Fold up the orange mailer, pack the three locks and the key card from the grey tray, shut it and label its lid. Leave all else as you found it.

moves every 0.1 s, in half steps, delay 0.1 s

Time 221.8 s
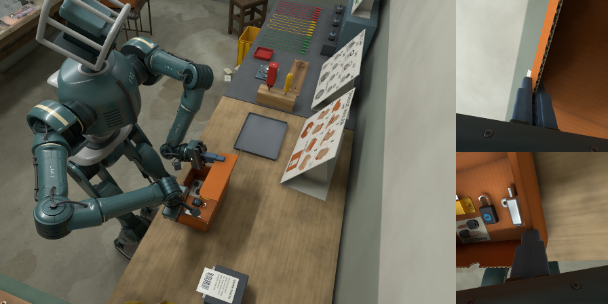C550 R475756393507598520467521408000e407682348 L513721428593482467517598494003e487665468

hold
hold
hold
hold
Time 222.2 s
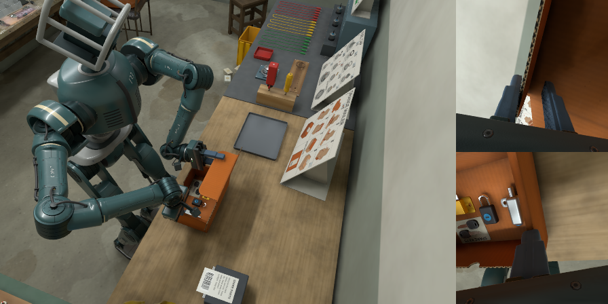C550 R475756393507598520467521408000e407682348 L513721428593482468517598494031e487665468

hold
hold
L503502512502500506500
L507502542507500516500e538482549
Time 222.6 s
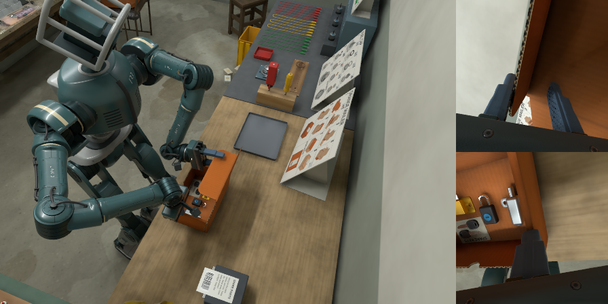C550 R475756393507598520467521408000e407682348 L513721428593482468517598494041e487665468

L515502571508498531500
L521504593504494550500
L519504595496490560500
L514508581487486565500e539448646
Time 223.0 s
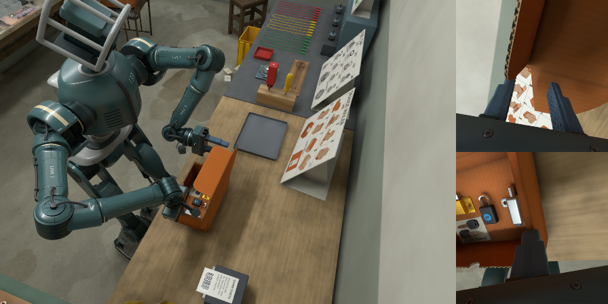C550 R475756393507598520467521408000e407682348 L516722443595510470489599497041e496658484

R500494494 L513512563481482568500e533474652
R501472482 L512512549479476566500e536516660
R507448463498498502500 L513512541481472564500e529540648
R518436441494494506500 L514512531485468563500
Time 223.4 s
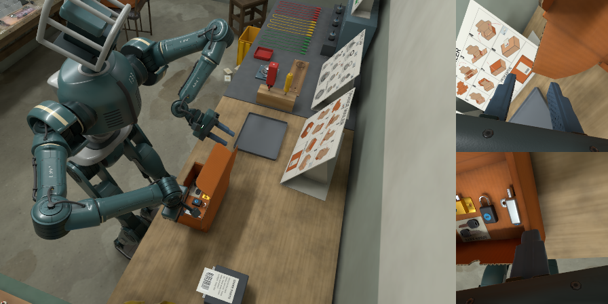C550 R475753390507598519468521408000e406681347 L518724456584550478446581479041e504653516

R528436420491488511500 L516512521489464563500
R535446409489484513500 L515512511492460561500
R546456412487482517500 L517514507496458560460
R557462424487480521500 L516514501498458560500
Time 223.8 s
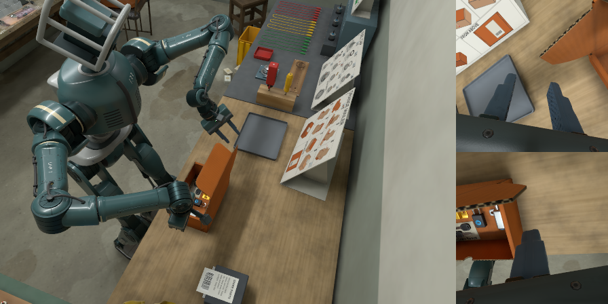C550 R481740374498599514475513404000e408676349 L521727460557582492425548455041e505658533

R560468445492482523500 L516514497500458560500
R554478470496484522500 L516512495502456560500
R539490489497490516500 L515512491504456558500
R520498499499494508500 L515512489506456556500
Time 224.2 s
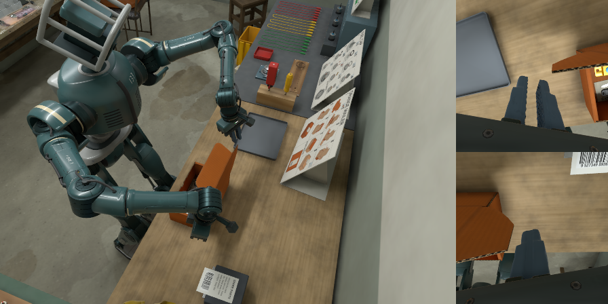C550 R492733364481598509486506401000e426675359 L525729459517598504429515431009e507662531

R504502500498498502500 L513512489506460552500e511526453
L509508491505470540500
R500500500 L508504495504480524500
L504502498501490510500
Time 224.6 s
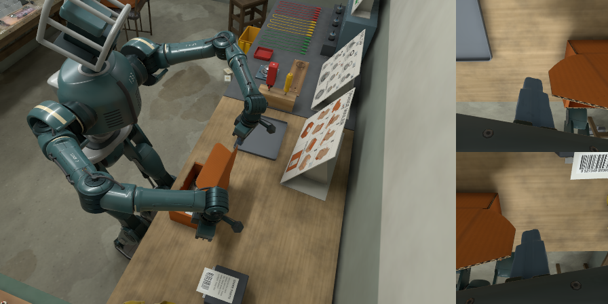C550 R494733364479597508487505401000e430675362 L527731457482598508447497415000e509668522

hold
hold
R496500500498502496500
R492500503498502494500
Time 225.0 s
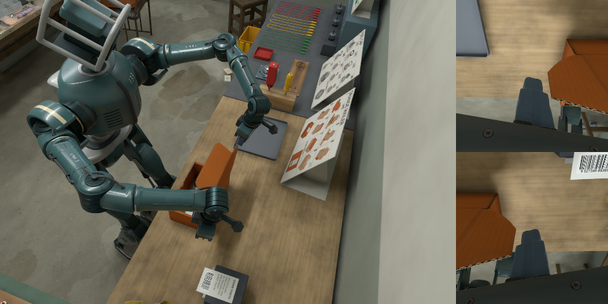C550 R494733364479597507487505401000e430675362 L527731457479597507449496414000e510669521

R492498501
R496498502 L500500498
R501500510 L495502490500502498500
R501500520 L489502485498502496500
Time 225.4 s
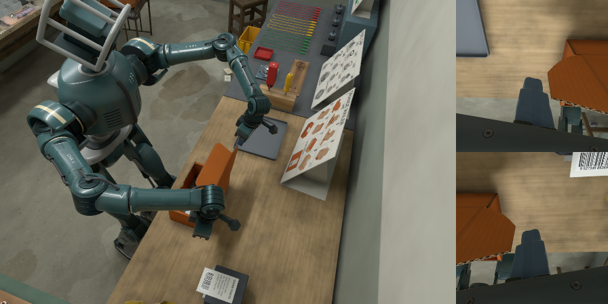C550 R493733364481598506486504401000e427674360 L527731457479598507449496414000e510669521

R500500522500500502500 L485502483
R493500521502502504500e502490504 L483500489500502502500
R487500517504502506500e498494500 L478500496500500506500
R481498519509502507500 L472498496499498510500
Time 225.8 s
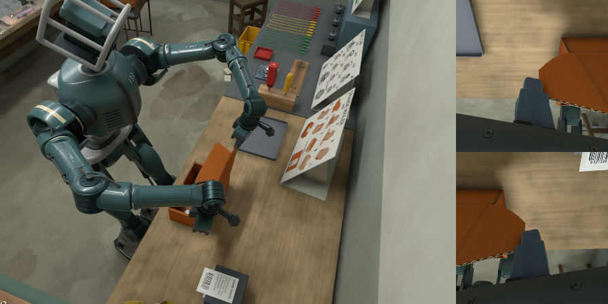C550 R492733368480598507485504401000e428674361 L524731454480598508448496415000e510669520

R478498526511506511500 L466498494499492516500
R478496530513512513500 L463496491499488520500
R479496538513514515500 L461496487499484520500
R483498539513516517500 L461498483501484520500
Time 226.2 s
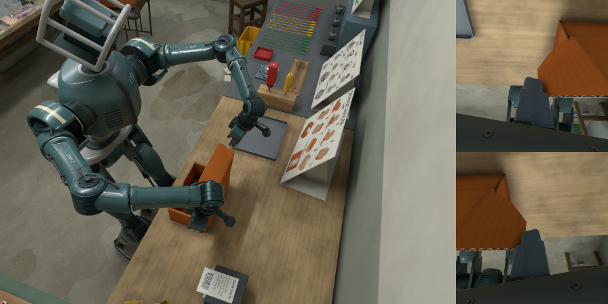C550 R487732372472595515478509403000e427674360 L518731454469595507454491412000e510670520

R487502541511516517500 L462502479501482520500
R493504541511518515500 L468506472501482518500
R499508542507516514500 L474508468503484514500e500506474
R507512540501514512500 L479510465507486512500
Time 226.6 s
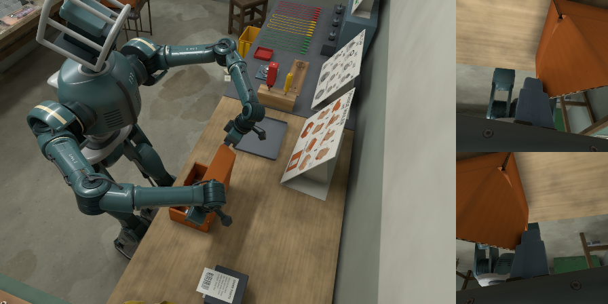C550 R484732379465590524467512406000e429676361 L511731451458591504465488407000e510672518

R515516537499506510500 L487514463507492508500
R518518533498502506500 L493518464506498504500
R514514521498500504500 L496512478
L499506492
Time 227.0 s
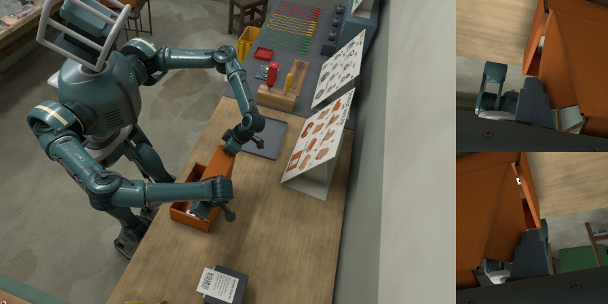C550 R487735388460588526461509408000e434678365 L508734443452588506471491405000e510674510

hold
hold
R500502500 L500500498
R498502500500500498500 L498500500
R494506502497500490500 L492504501495500492500
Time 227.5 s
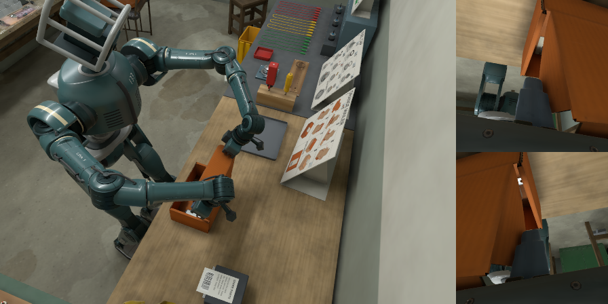C550 R487735388459588526461509408000e435678366 L508734442453588506471491405000e510675508

R488512507493500480500 L488510503493500480500
R483516509490500473500 L482516505490500473500
R481518511490500469500e443480458 L478520506488500467500
R481522511487500465500 L478522506487500465500
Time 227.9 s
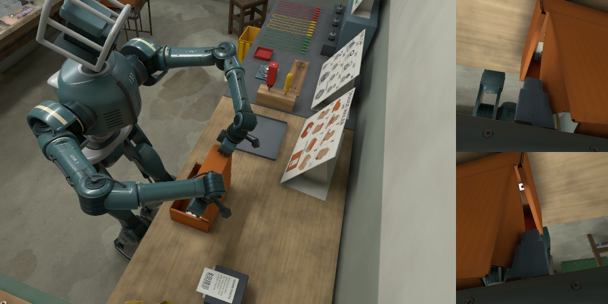C550 R485737389468592522462509408000e428677360 L506735443461592503470491405000e510672514

R481524509487500465500 L478524506487502465500e496474526
R480526507487500465500 L480526505488502467500e493470521
R482526507487500465500 L482528505488500467500e493472513
R484526507487498465500 L486528505487500465500e495480508
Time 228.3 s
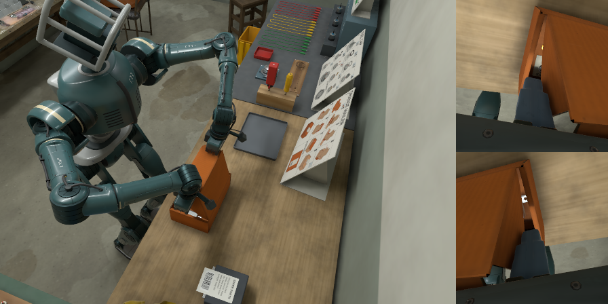C550 R481742390492599513464510407000e416674353 L502740444486599495467490406000e509666520

R486528507488498467500 L486528505485500465500e496486502
R488530505488500467500 L488530505486500467500e495488492
R490530505489500465500 L490532505488500467500
R492532505489500465500 L494534502487500465500
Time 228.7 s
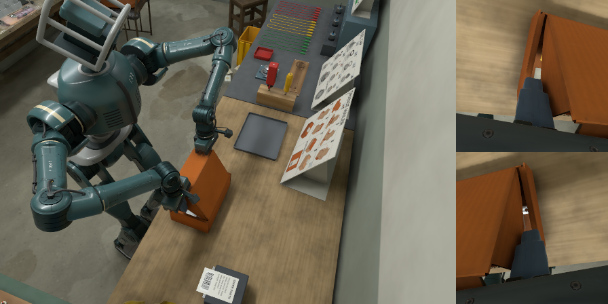C550 R478748392520598502467509406000e407675348 L498747445514598484465489407000e508663520

R496530504490500469500 L494532500488502467500
R498524502490500475500 L496526500490502475500
R500516502493500480500 L500516504493502482500
L508494524500512494500
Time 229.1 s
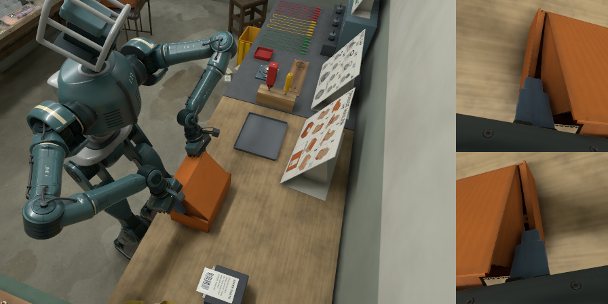C550 R476754392542590495469509405000e401680346 L497753446536590476462490408000e508664515

L513472541506524504500e498484578
R500502500 L511458541511542511500e491482599
L506458530515558515540e489492593
L503462512517566517540e489492565
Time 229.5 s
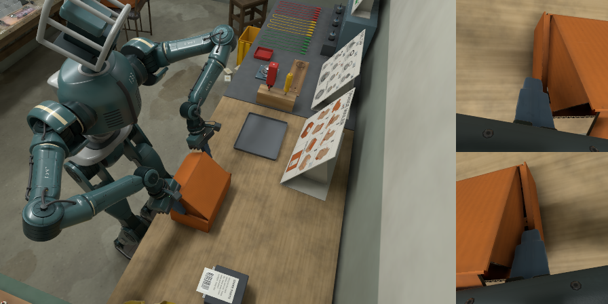C550 R477755392546588494470509405000e401681346 L498749453531591472446492416000e508663528

L500464504517568517540
L498464500517570517540
L498466498519570517540
L496468496519568517540
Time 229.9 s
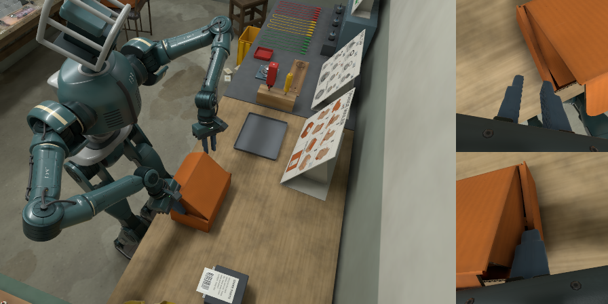C550 R476755392546589494470509405000e401681346 L498741454506597474414492450027e506661537

L496470494519568519540
L493472486517568519540
L488478473515564517540
L478490449515556513536e505502403
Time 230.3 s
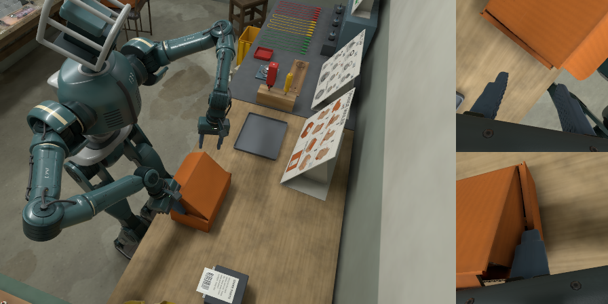C550 R476755392546589493470509405000e401681346 L498735453486598488402485489059e507662531

L471500426513548511500e499506382
L465510408509536509500e491514374
L465514406506526506500
L470512422502514502500
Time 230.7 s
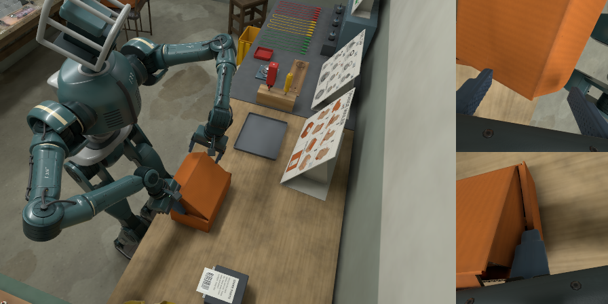C550 R476755392546589493470509405000e401681346 L492733438474596507408474527099e507664508

L480508443
L492504473500500500500
L497502492
hold
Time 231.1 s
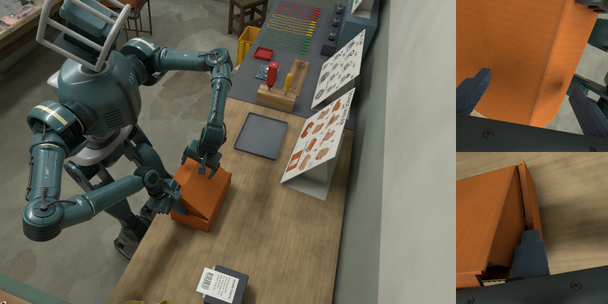C550 R476755392546589493470509405000e401681346 L487735426474596510410472533099e504668493

hold
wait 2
L502500500
hold
L502500502
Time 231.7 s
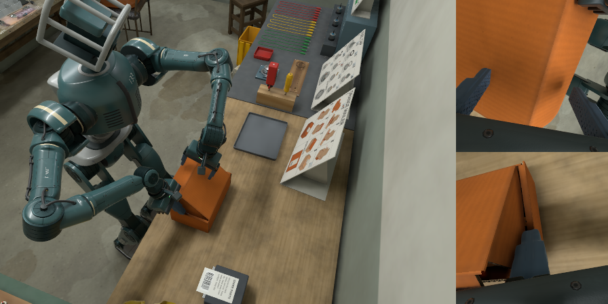C550 R476755392546589493470509405000e401681346 L487735426474596510410472533099e504668494

hold
hold
L500502498498500498490
L504514498495500492500
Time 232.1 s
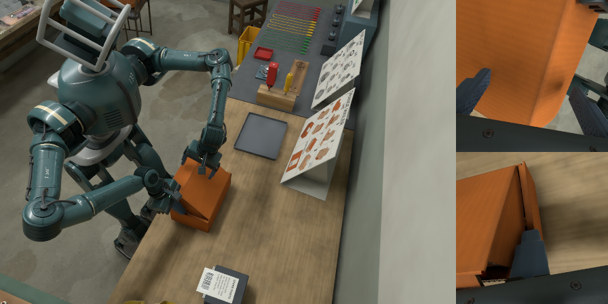C550 R476755392546589493470509405000e401681346 L488735426474596510410472533099e504668494

L508524497495500484485
L506528500492500478500
L502522498490500475495e494476502
L500520500490500475500e492472501
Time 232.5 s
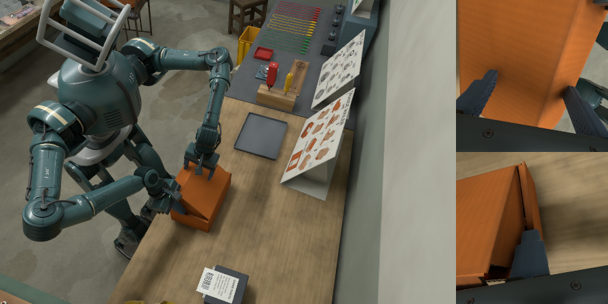C550 R476755392546589493470509405000e401681346 L488739426486599505407485534080e504667494

L500518500490500475493
L502518500490500473500
L506518498490500473492
L508516497490500473500
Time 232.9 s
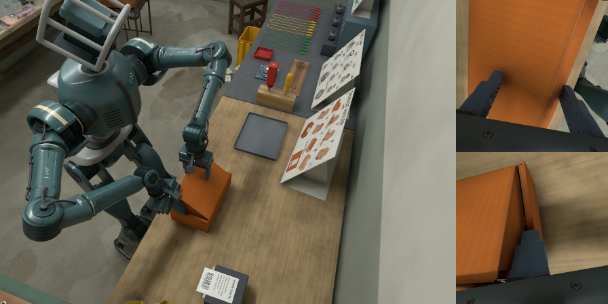C550 R476755392546589493470509405000e401681346 L488743426505600498406505534068e503661494

L508516497490500473497
L506518498490500473500
L502522500490500475500e480480477
L496524502492500476500e480484471
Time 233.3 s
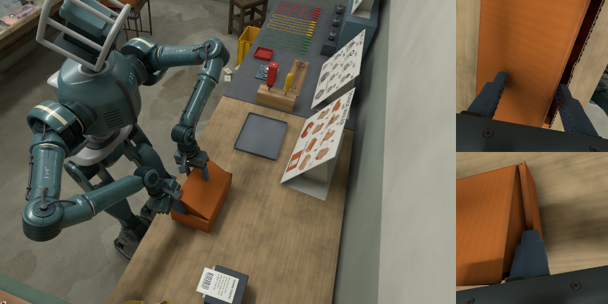C550 R476755392546588493470509405000e401681346 L489745426521597492408523533062e500658492

L494526502492500478513
L492526505497500490500
L490524505502500504522
L488518507507498520500
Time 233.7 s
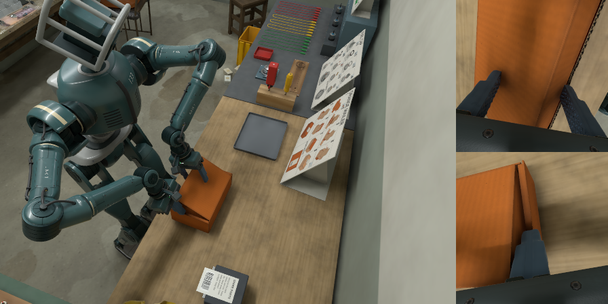C550 R476755392546588493470509405000e401681346 L488750426534593487413537532075e497655487

L482514507512500531516
L480516507515500539500
L484516507515500539500
L488518505512500533500
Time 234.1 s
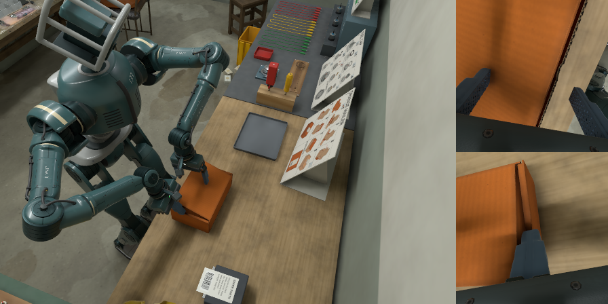C550 R476755392546589493470508405000e401681346 L484752427515599495407515534100e500660490

L492520503510500523500
L496522502505500514500
L498522502e502514496
L498516502
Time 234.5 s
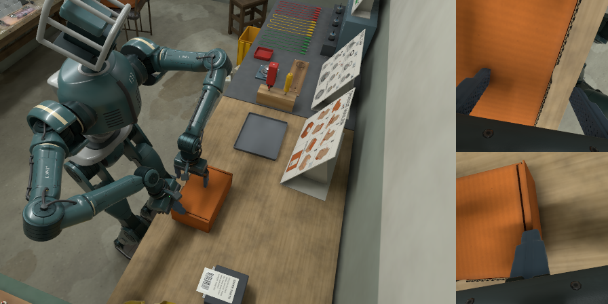C550 R476755392546589493470508405000e401681346 L483756428501600499406501534100e503667491

hold
hold
R502468498504504496500 L502482506502496506460
R502436496511508491530e463472493 L509456511502488506460
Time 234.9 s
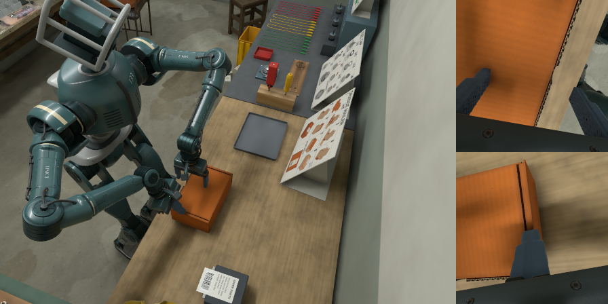C550 R476755393546589493470509405000e401681346 L483756428502600499406503534100e503666491

R501412488519514487500 L525450516502466506460
R500412478527520482500 L538462521503444508460e509482539
R502436452536528473500 L548480525501430510460e511488545
R503466430546534469500 L552490524501426508460e509490541
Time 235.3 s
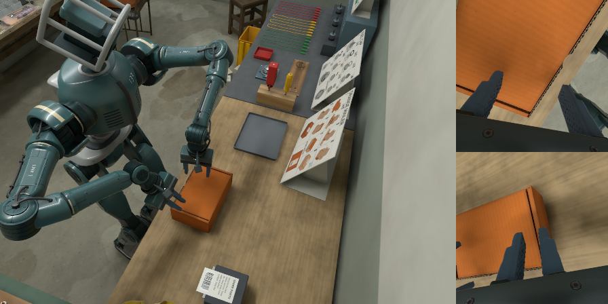C550 R477737389556583501461528412023e390676344 L489747432497600500400497505066e504663498

R504488414552538464500 L550496524501424508460e509496539
R505498407553540462500 L550496524501422508460e509498539
R503502404553540462500 L552496526501422508460e507498540
R503502408552538464500 L550496524501426508465e505496536
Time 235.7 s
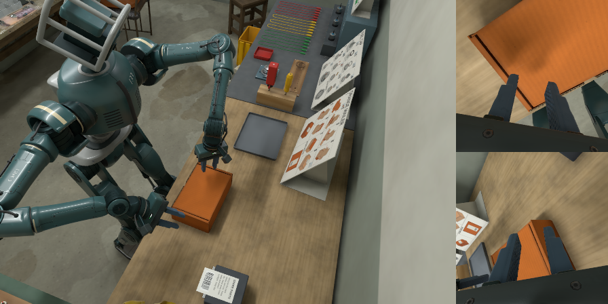C550 R477735371577563510452567443030e366684344 L500746437492600497413491451030e506661506

R501502428540530471500 L539498517500442506500
R501500452529520480500 L527498512500462504500
R503500462523516484500 L519500511500470502500
R503498462521516486500 L519498511500472502500
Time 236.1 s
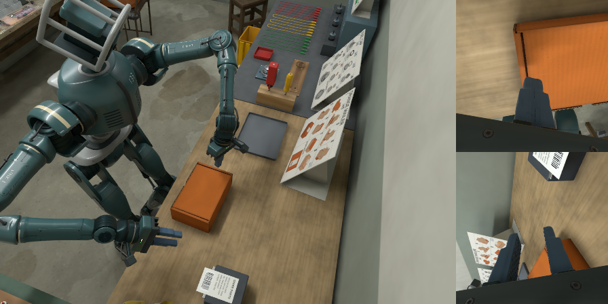C550 R478736357589544507459587474030e357688346 L507745441489599493439488422000e507661512

R501500462519516487500 L519498509500472504500
R504504468517514489500 L515498507500478502500
R504510474513510491500 L510500505500486502500
R507510479511508491500 L508500503500490500500
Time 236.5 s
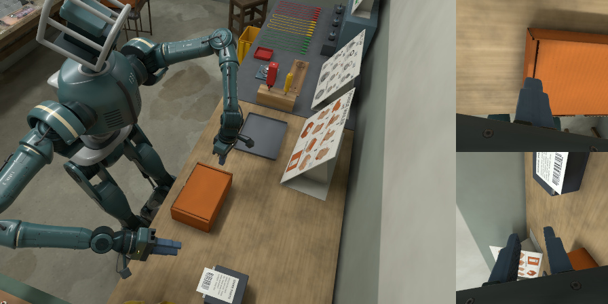C550 R478736350593535503465593490030e355692347 L510745443489599491454487412000e507661515

R506510477511510491500 L508500503500490500500
R506512477511510491500 L506500504500490502500e498494500
R506512477511508491500 L506500502500490502500
R508512475511508491500 L506500502500490500500
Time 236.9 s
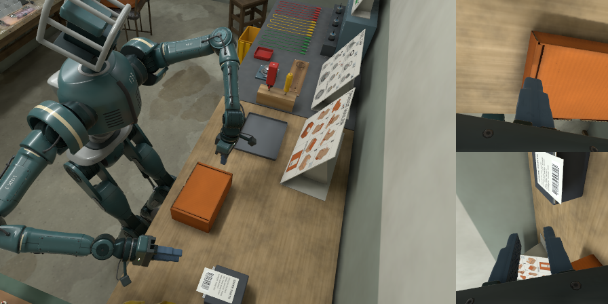C550 R479739345596529500471596500030e355700348 L512745443489599490461486409000e507661516

R518538475510508493500 L504500504500492500500
R534574473508506495500
R539584479504504498500
R533570486
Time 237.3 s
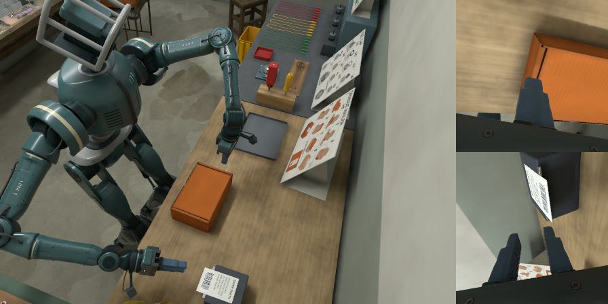C550 R483747341597525497475597507030e358711350 L513745444489599490465486407000e507660517

R520542495e526524504 L500500500
R508516497e512504499
hold
hold
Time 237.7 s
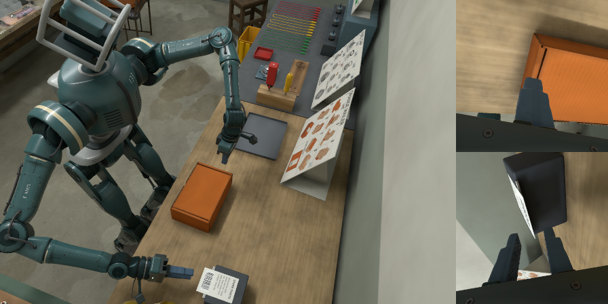C550 R488757339597525497475597508030e364718351 L513745444489599490465486407000e507660516

hold
hold
hold
L498500498
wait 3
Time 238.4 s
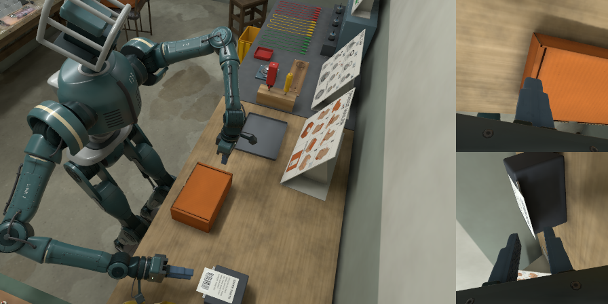C550 R488757339597525497475597508030e364717351 L513745443489599490465486407000e507660516

R522502492
R543504483
R549502480
R541500485500500500494e545488491
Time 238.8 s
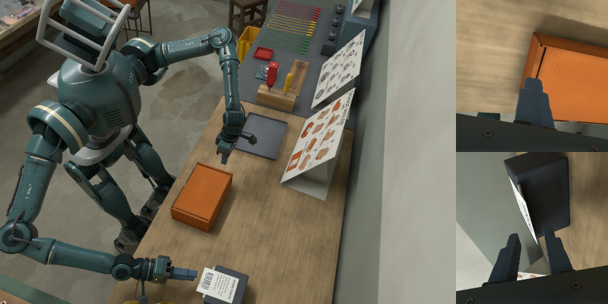C550 R491757338597525497475597508030e369717350 L513745443489599490465486407000e507660516

R524498492e528490494
R508498497500502500495e510496497
hold
R500500500500500500494
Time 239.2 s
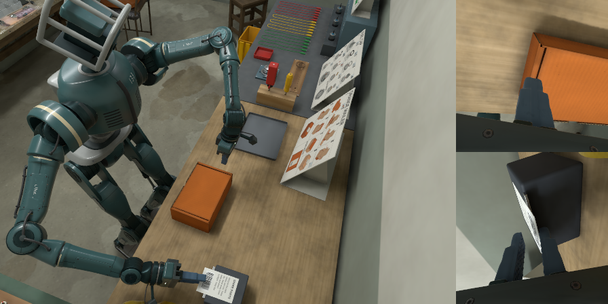C550 R498757335597525496475597507020e375716349 L513745443489599490465486407000e507660516

R500500500
R500500500500500500495
hold
R500500500500500500497
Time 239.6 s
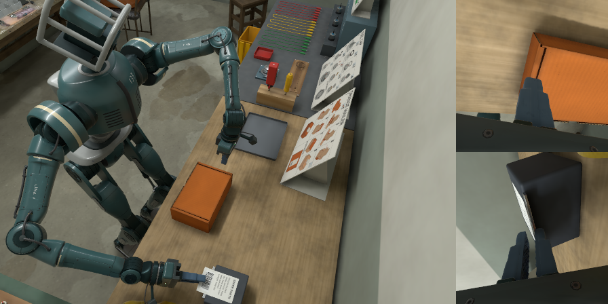C550 R498757335597525496475597507010e375715349 L513745443489599490465486407000e507660516

hold
hold
hold
R500502500
Re506486494
